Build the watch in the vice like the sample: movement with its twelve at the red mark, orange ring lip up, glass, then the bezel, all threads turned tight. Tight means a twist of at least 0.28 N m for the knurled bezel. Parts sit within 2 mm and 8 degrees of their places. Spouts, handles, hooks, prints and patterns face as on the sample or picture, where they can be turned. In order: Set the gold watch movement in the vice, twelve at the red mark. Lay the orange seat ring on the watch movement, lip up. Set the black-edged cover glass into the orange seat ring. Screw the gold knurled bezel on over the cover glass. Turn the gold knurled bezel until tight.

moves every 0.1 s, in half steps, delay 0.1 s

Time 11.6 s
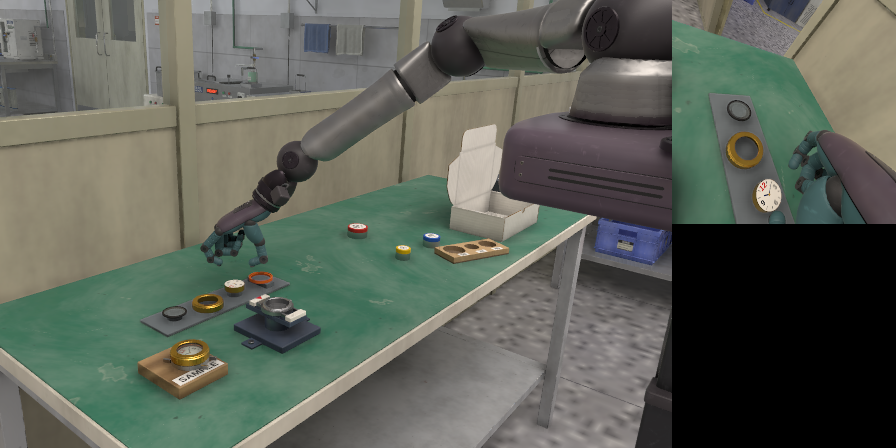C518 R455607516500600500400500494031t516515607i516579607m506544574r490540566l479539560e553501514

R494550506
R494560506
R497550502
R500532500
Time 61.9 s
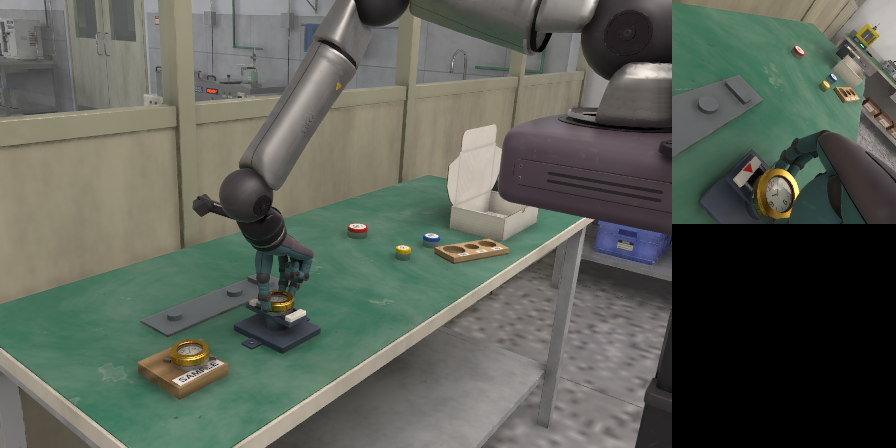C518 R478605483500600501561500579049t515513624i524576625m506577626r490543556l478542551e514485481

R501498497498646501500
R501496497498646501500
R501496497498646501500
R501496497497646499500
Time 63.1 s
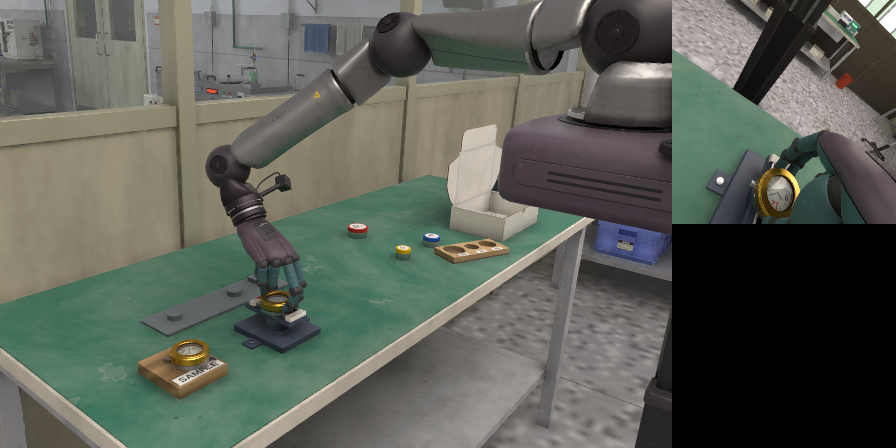C518 R479606482500600500572500431049t515514624i525577625m506578626r490543556l478542551e526501496

Rt502516498i499492499m500492498
Rt499500500i500499500m500499500
Rt499497500i500502500m500502500
Rt499496500i500504500m500504500
Rt500490500i499510500m500510500r500499502l500499501
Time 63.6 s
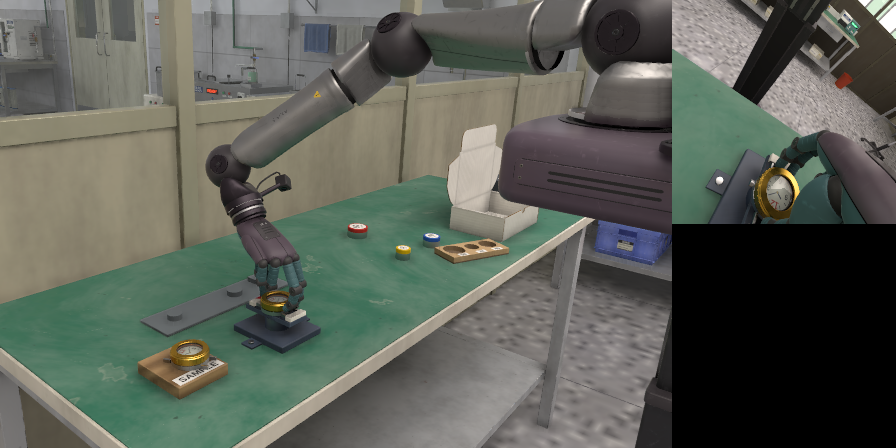C518 R478605482500600500572500431055t514511624i525580626m506581626r490543556l478542551e526501496

Rt501492500i499511500m500510500r501497503l500500503
Rt501495500i499506500m500506500r500498506l500499503
Rt501500500m500501500r500499504l501498506
Rt500501500
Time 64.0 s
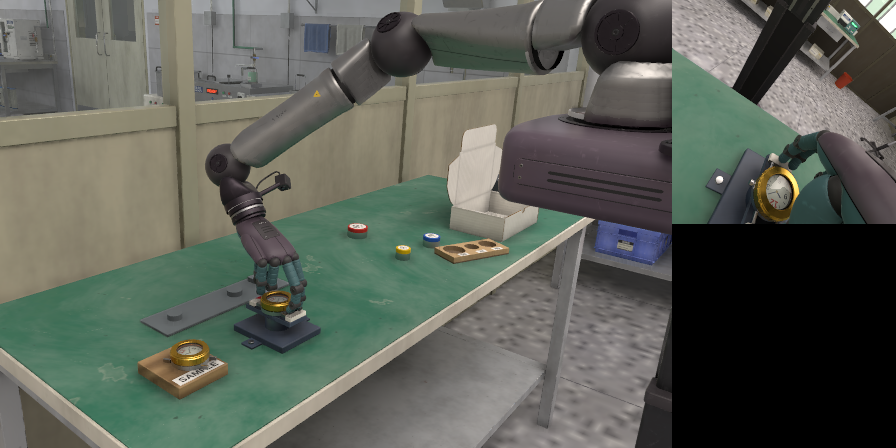C518 R478605482500600500572500431071t515504624i524590626m506590626r490540560l478541554e526501496

Rm500499499r500500502
R502500499500478500500r500500502l500500502
R503500501500436500500r500500502
R502498499500398500500r500500502
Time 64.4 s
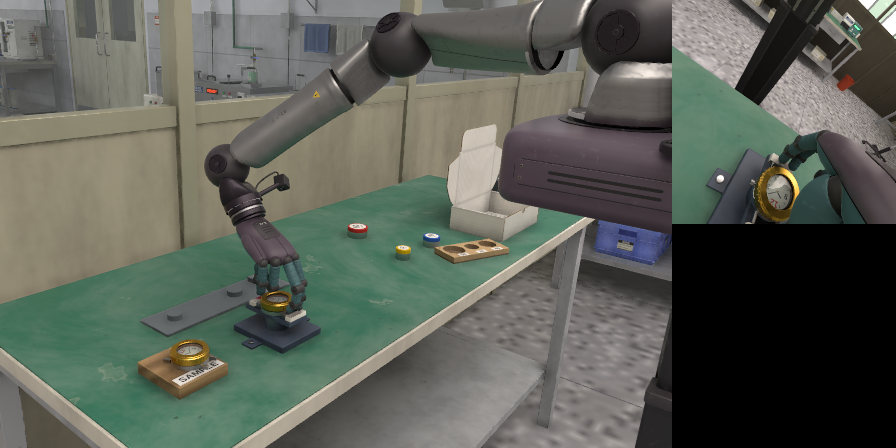C518 R478605482500600500580500439069t515505624i524589626m506589625r490540563l478539559e525501495

R502498499500376500500r500500502l501500501
R502496499500368500500r500500502e454466446
R503496501502366499500
R501496502502366499500r500500501
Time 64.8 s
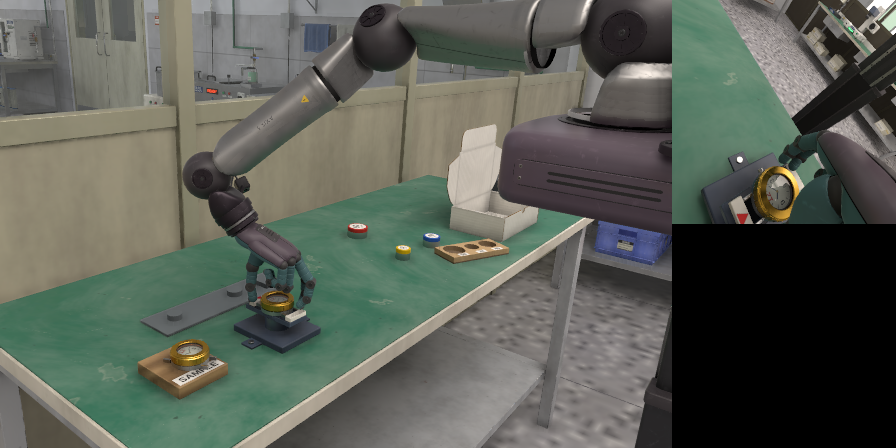C518 R478605482499600500600501507069t515505624i524589626m506589625r490540565l479539560e517497486

R501498502502366499500
R501498502500366500500
R502498499500366500500
R502498499500366500500
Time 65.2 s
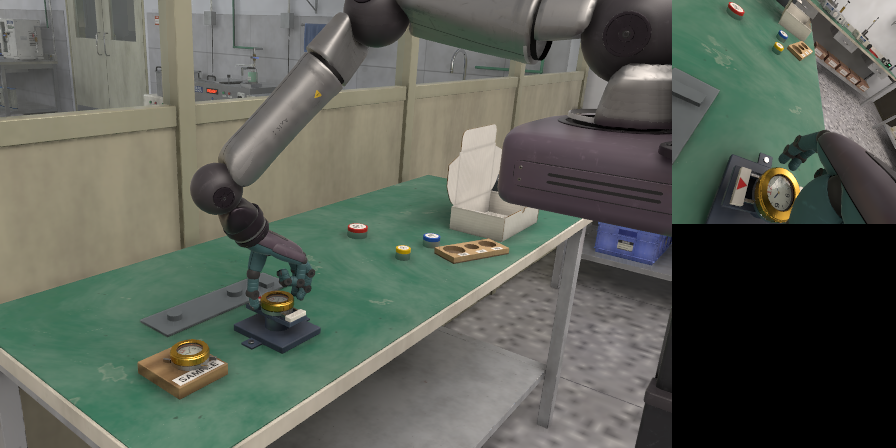C518 R478605483500600500568500574069t515505624i524589626m506589625r490540566l479539560e515487482

R502498499502366499500
R502498499500366500500
R503498498500366500500
R503498498500366500500
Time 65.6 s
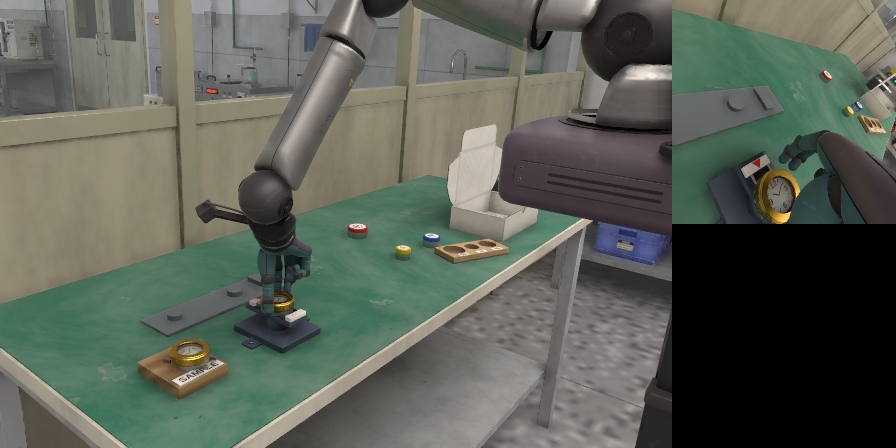C518 R478605483500600500498500600069t515505624i524589626m506589625r490540566l479539560e516477481

R505498497500366500500
R503498498500366500500e537470540
R505498497500366500500
R504498499498366501500
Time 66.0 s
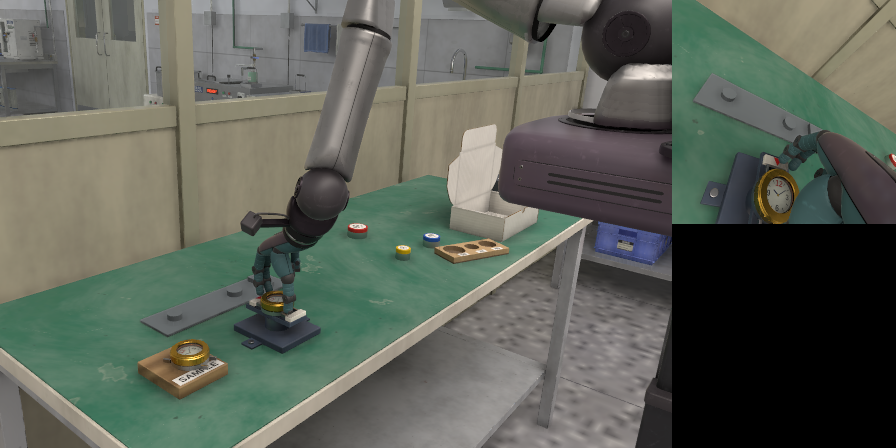C518 R478605482501600500437500577069t515505624i524589626m506589625r490540566l479539560e518471483

R503498498498366501500e597508608
R504498499497366502500
R504498499498366504500
R504498507499390503500
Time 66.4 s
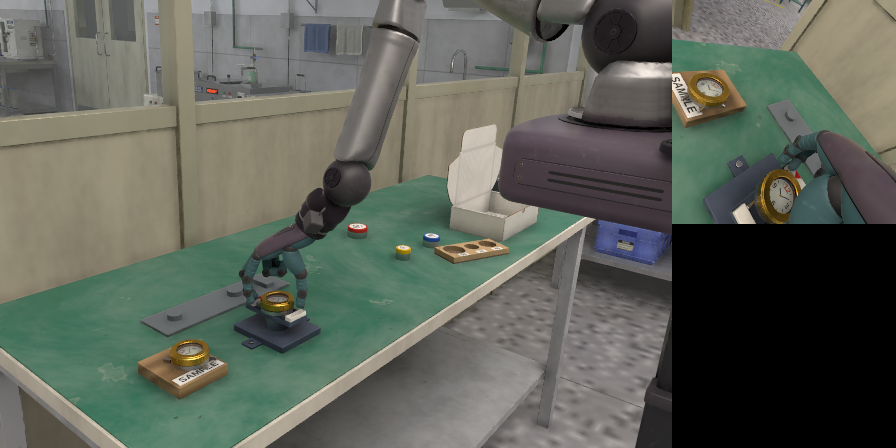C518 R478606480501600499400501502069t515505624i524589626m506589625r490540566l479539560e537474503

R505496514502430503500
R500496514
hold
hold
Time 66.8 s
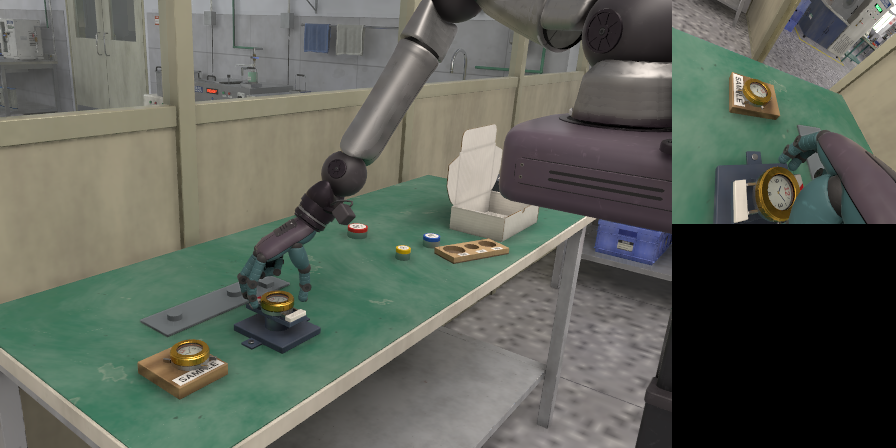C518 R479605482500600500404501472069t515505624i524589626m506589625r490540566l479539560e549480512

hold
R500498500t500505500i500496500m500495500
hold
Ri500496500m500495500
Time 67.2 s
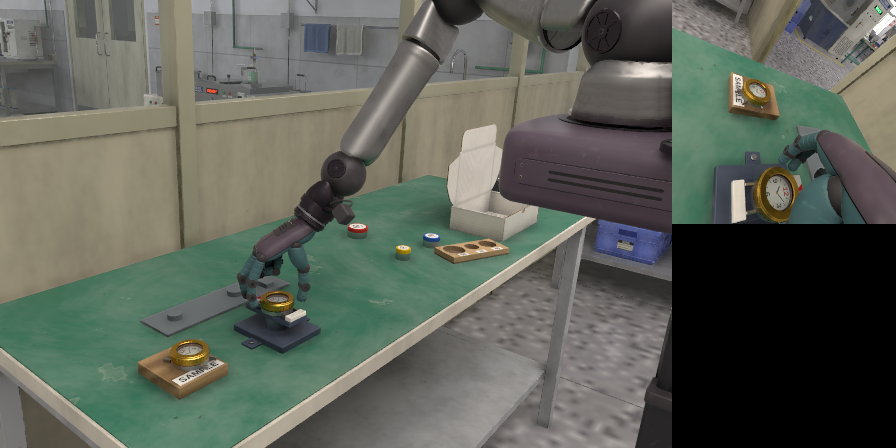C518 R478605482500600500404500472065t515507624i524587626m506586625r490540566l479539560e550480512

Rt500504500i500496500m500495500
Rt500504500i500496500m500495500
Rt500504500i500496500m500495500
Rt500504500i500495500m500495500
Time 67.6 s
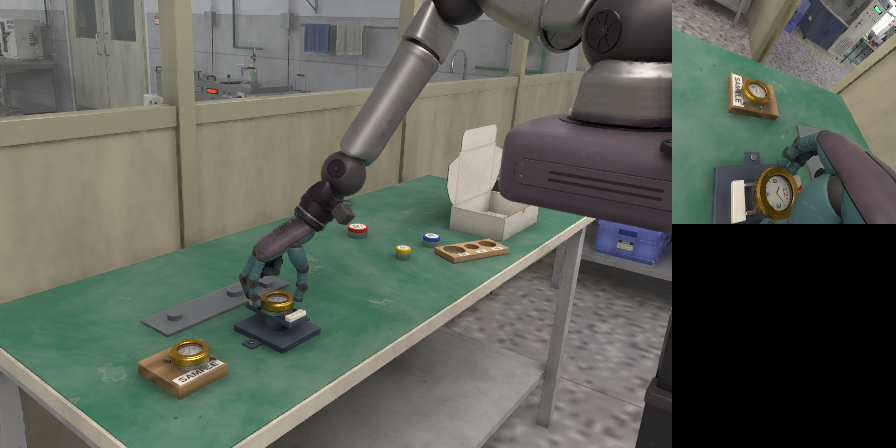C518 R478605482500600500404500472054t515512625i524580626m506580625r490540566l479539560e550480512

Rt500499500i500495500m500501500
Ri500495500m500501500
R502498499t500506499i500498499m500497499
Rt501519498i499492499m500491498r500500498l500500498
Rt502529495i499487498m500486497r500500497
Rt502530494i498484498m499485497l501500497
Rt502531493i498483497m499484496r500500497
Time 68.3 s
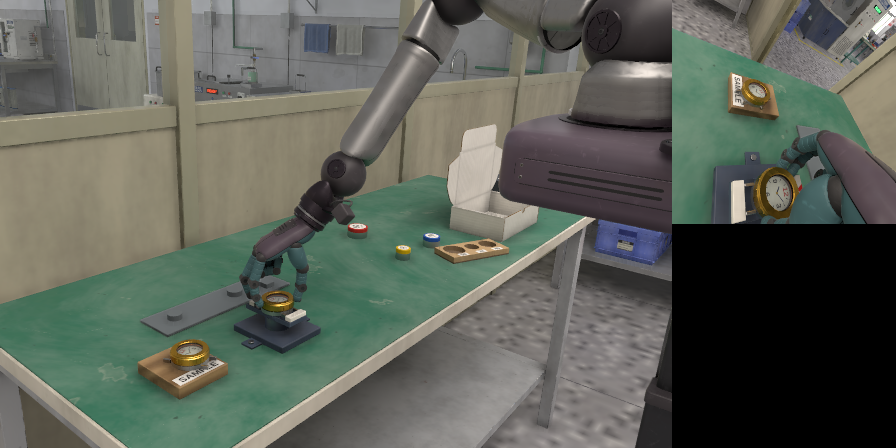C518 R478605482500600500404500472050t515513624i524578626m506578625r490540563l479539557e549480512

Rr500500497l501501497
hold
R502498499500506500500r500500497l500500498
R499500496500542500500l500500498
R499500496500582500500r500501497l500500498e386440413
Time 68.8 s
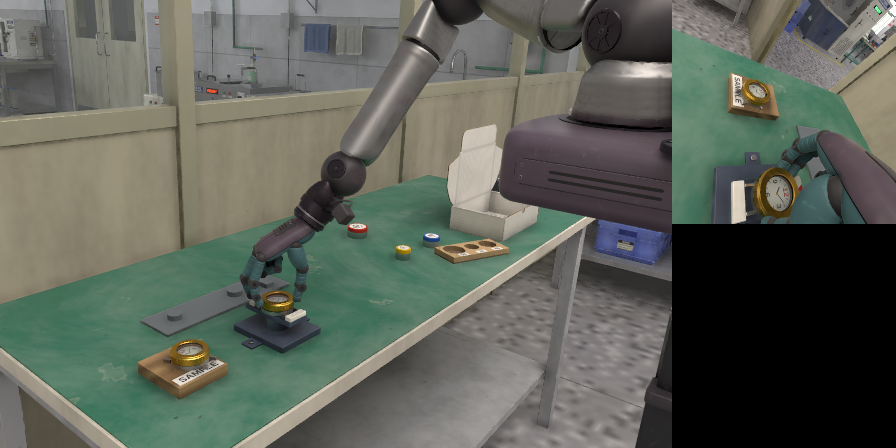C518 R478605482500600500403500474049t515514624i524578625m506578625r490540560l479540554e547479510

R499498498500614500500
R499498503502630499500t505532493i499485497r500501498l500501498
R501498504503634501500e382476375
R503498505504636499500t508533493i499486497r500501499
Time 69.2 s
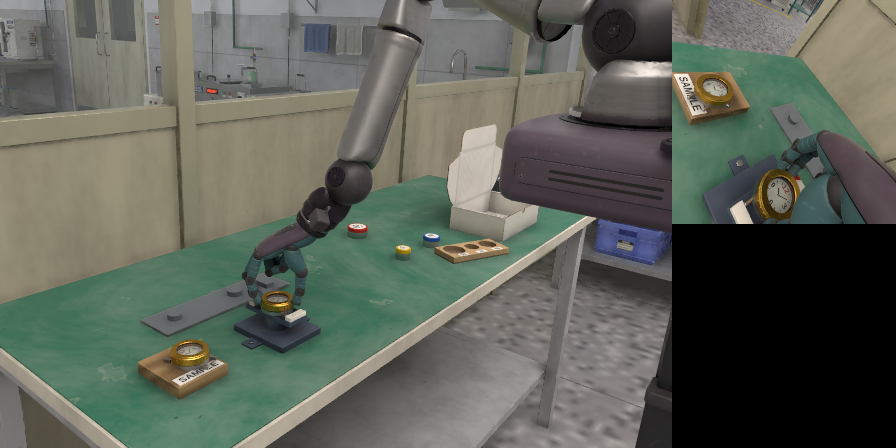C518 R478605482500600498406501533049t512513624i524576625m506577625r490541557l479540552e526470492

R504498502504636499500e422500398
R504498502502636499500
R503498501502636499500r499501499l500501499e459528450
R503498501500636500500
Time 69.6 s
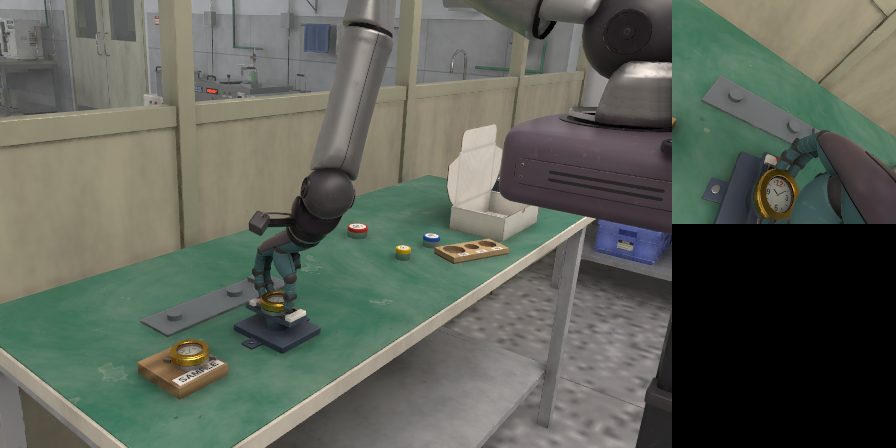C518 R478605483499600500454500589049t514512624i524576625m506577625r490542557l478541551e516472479

R503498498499636498500
R503498498499636498500
R503498498499636498500
R502498496499636498500
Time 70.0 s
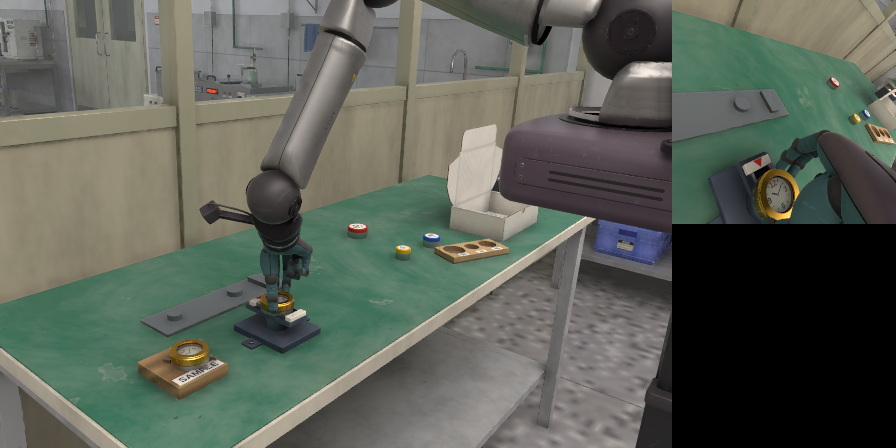C518 R478605483500600500528500596049t514513624i524576625m506577625r490542556l478542551e513480478

R502498496500634500500
R502498496500634500500
R501498497500634500500
R502498499498634501500
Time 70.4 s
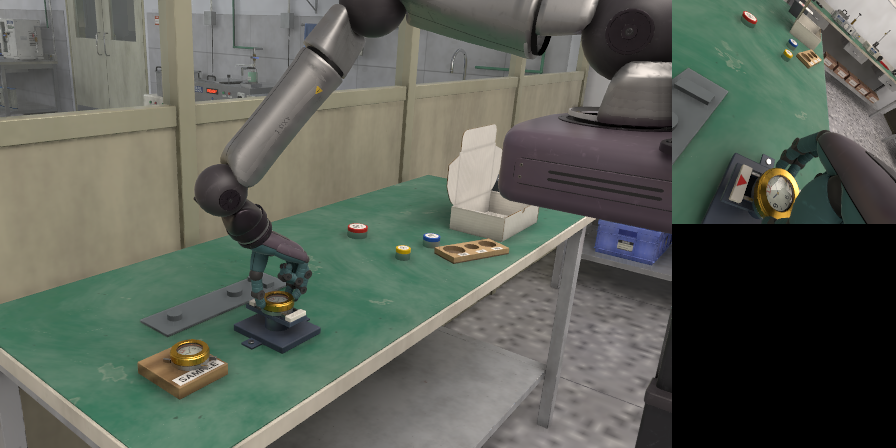C518 R478605483500600501586500551049t515513625i524577625m506578625r490542556l478542551e514490481

R502498499498630501500
R502498499498622501500
R500498500500612500500
R500498500500602500500
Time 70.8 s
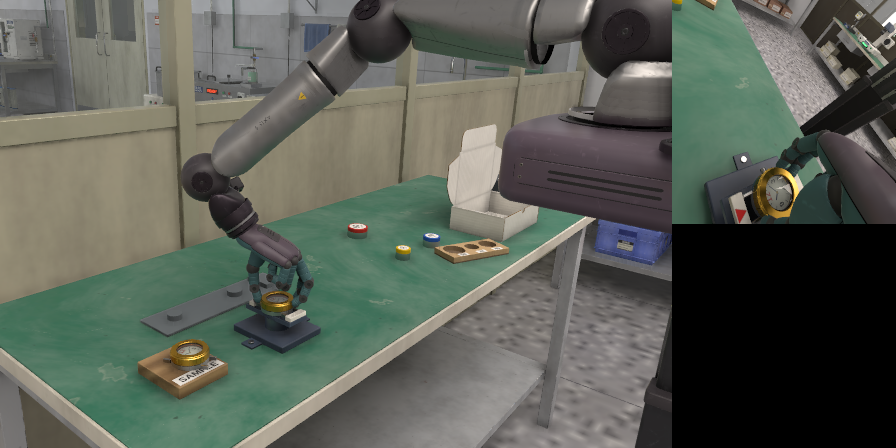C518 R479605482500600501598500483049t516514625i524578625m506578625r490542556l478542551e518498488

R500498500498594501500e545526552
R500498500498590501500
R502498499498586501500t502531493i498483497r500501500e564526563
R502498499498580501500
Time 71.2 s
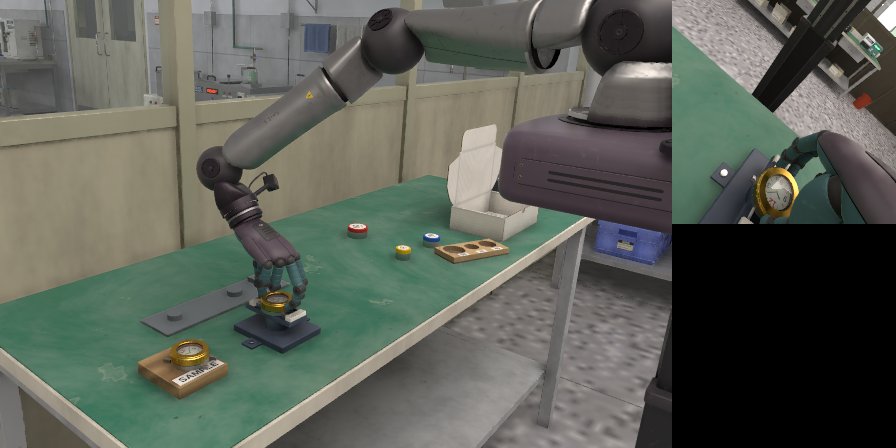C518 R478605482500600500576500435049t515514625i524578625m506578625r490542556l478542551e526501496

R500498500498556501500
R499498498498532501500
Rt510531493m499483495
hold
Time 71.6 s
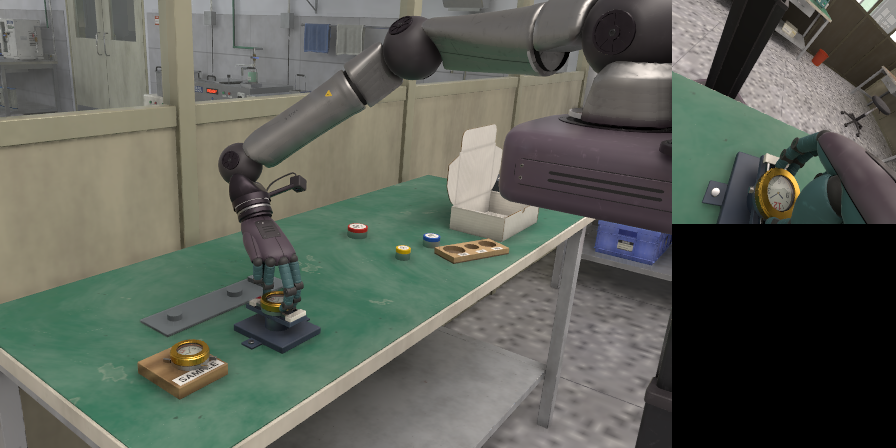C518 R479605483500600500554500416049t510514624i525577625m507579625r490543556l478542551e532503501

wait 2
Rt505516498i498492499m499491498
Rt499500500i500499500m500499500
Rt500498500i500502500m500502500
Rt500496500i500504500m500504500
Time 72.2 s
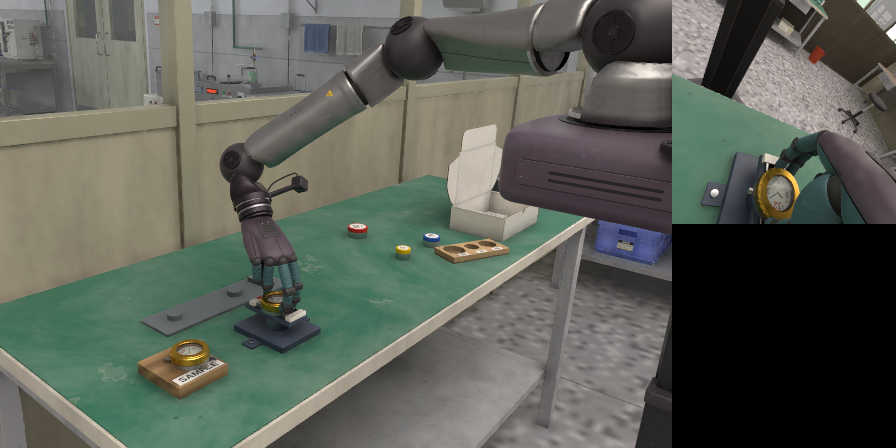C518 R479605482500600500553500415052t511512624i526578626m507580625r490543556l478542551e532503501

Rt502491500i499510500m500510500r500499502l500499501
Rt503491500i498512500m499510500r500497504l501497503
Rt503495500i499507500m499505500r500499505l500499504
Rr500499503l501499503
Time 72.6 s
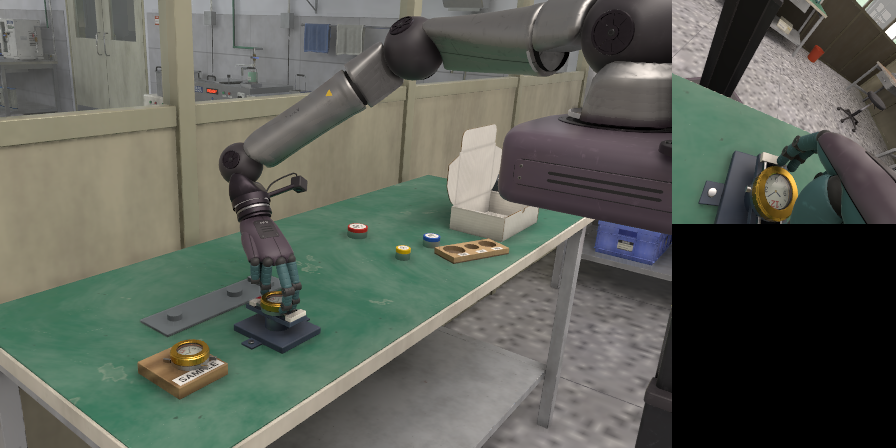C518 R478605482500600500552500415071t513504624i524589626m507590625r490541559l478540553e532503501

Rt501501500i500499500r500501504l501500506
Rt501501500m500499500
R503498501500478500500r500501503
R503498501500436500500r500500502
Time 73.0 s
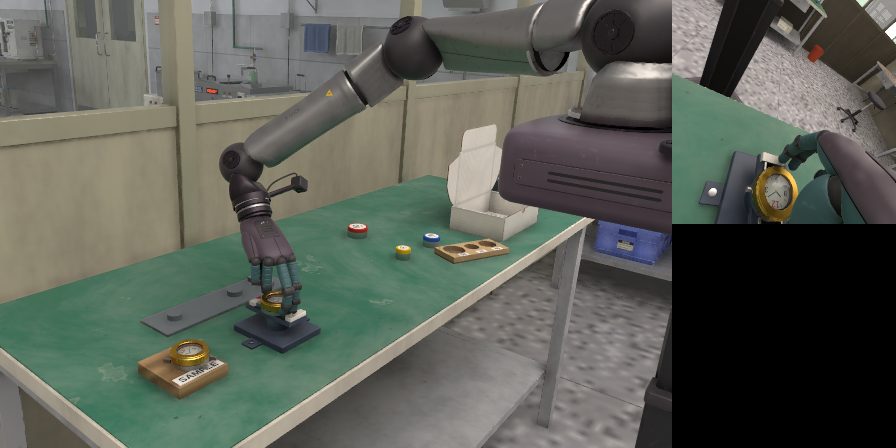C518 R478605482500600500553500415070t515504624i524589626m506589625r490542563l479539559e531503501

R503500501500398500500
R502500499502374499500r500499501
R502498499502368499500
R500496500502364499500r500499501
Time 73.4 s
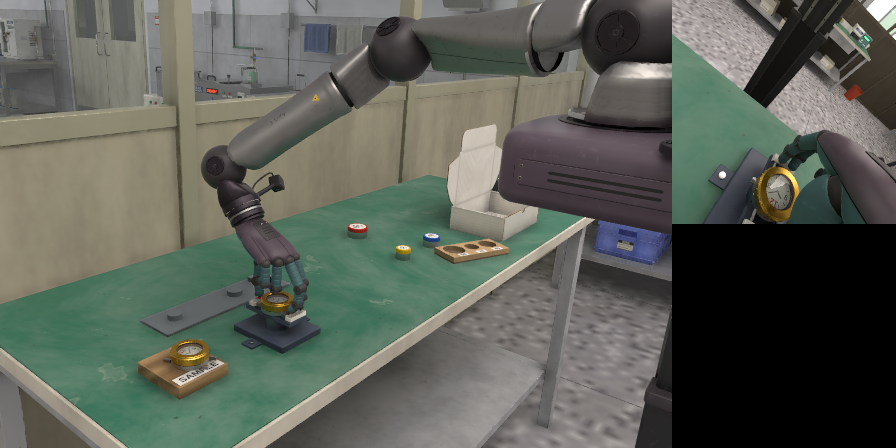C518 R478606482500600500589500454069t515505624i524589626m506589625r490541565l479539559e522502492

R502496499500364500500
R502498499500364500500
R501498502500364500500
R501498502502364499500
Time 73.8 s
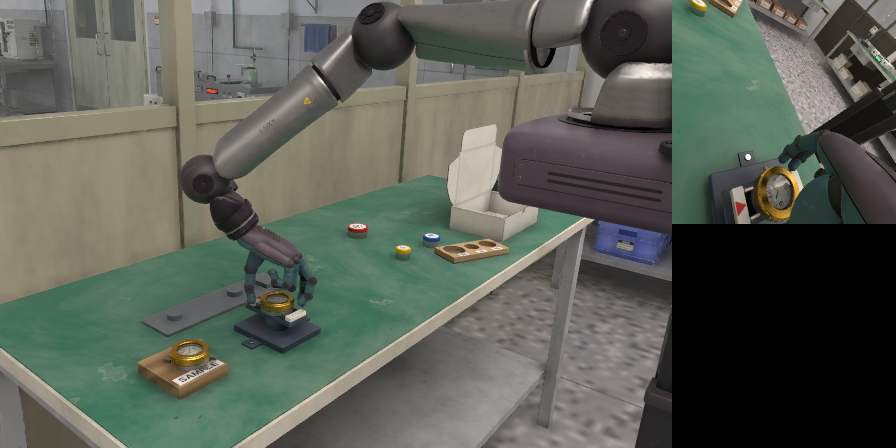C518 R478605482500600499598501519069t515505624i524589626m506589625r490541566l479540559e518497487

R502498499502388499500
R503498498500430500500
R503498498500468500500
hold
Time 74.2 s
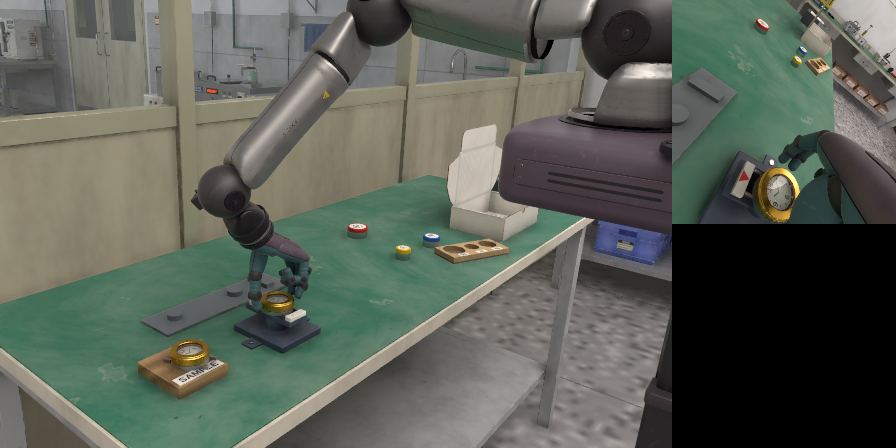C518 R478605482500600500564500577069t515505624i524589626m506589625r490541566l479540559e516488484

R503498501
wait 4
R504498502
hold
hold
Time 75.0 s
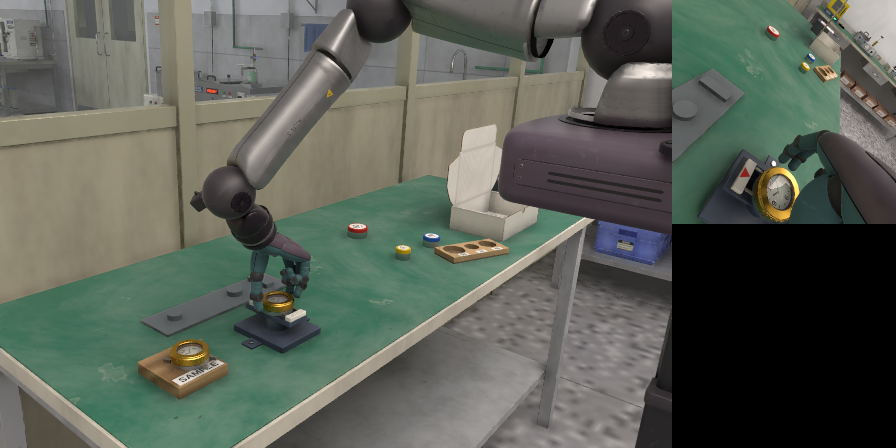C518 R478605482500600500563500578069t515505624i524589626m506589625r490541566l479540559e516488484

Rt500505500i500496500m500495500
hold
R503500501t500505500i500496500m500495500
Rt500505500i500496500m500495500
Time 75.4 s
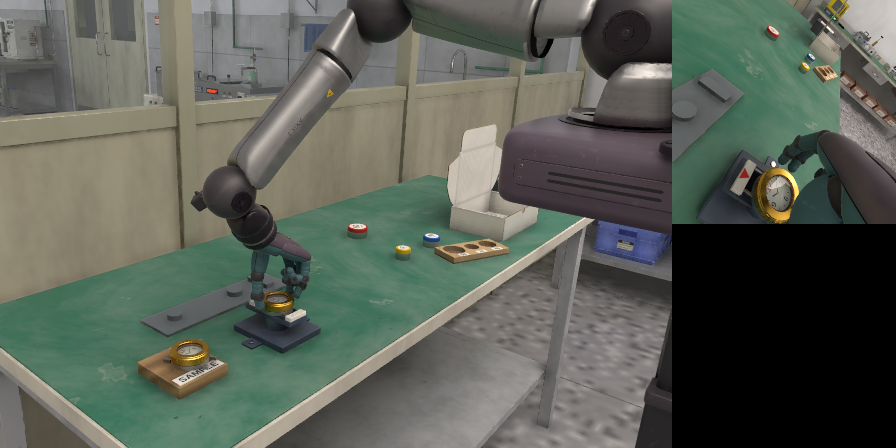C518 R478605483500600500563500578062t515508624i524586626m506584625r490541566l479540559e516488484

Ri500495500m500495500
Rt500504500i500495500m500495500
Rt500499500i500495500m500495500
Ri500495500m500500499
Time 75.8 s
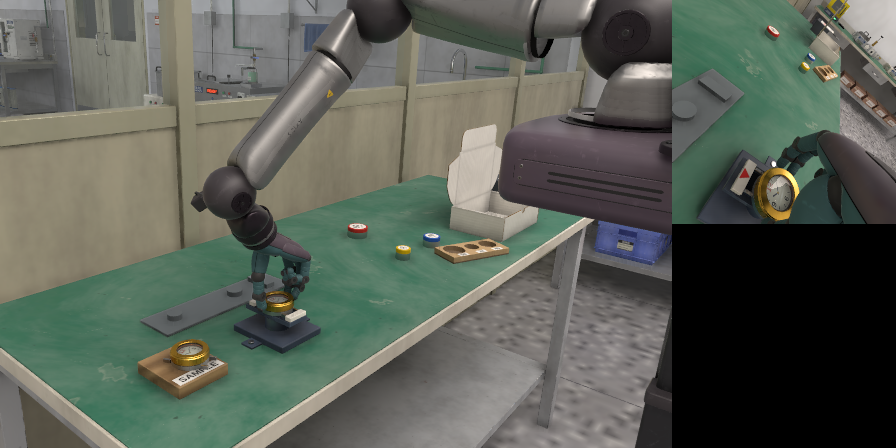C518 R478606483500600500563500578054t515512624i524580626m506580626r490541566l479540559e516488484

R503498501i500495500
Rt500506500i499497500m500497499
Rt501518498i499492499m500490499r500500498l500500498
Rt502529495i498487497m500485497r500500497
Rt502531494i498485497m500485496l501500497
